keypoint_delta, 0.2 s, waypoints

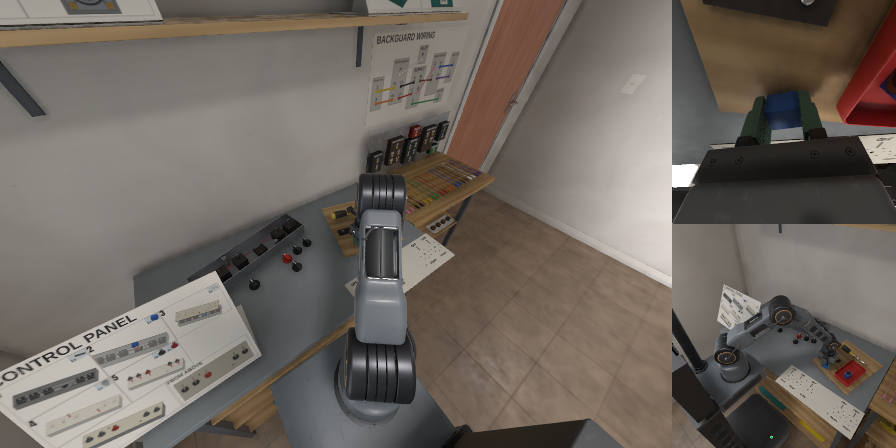R 106 714 618, 0 100 1, 77 -1 63, 35. Base. Camera 750, 0 71 71, 100 0 0

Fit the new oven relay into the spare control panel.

R484473499508500506492500494 B500500500
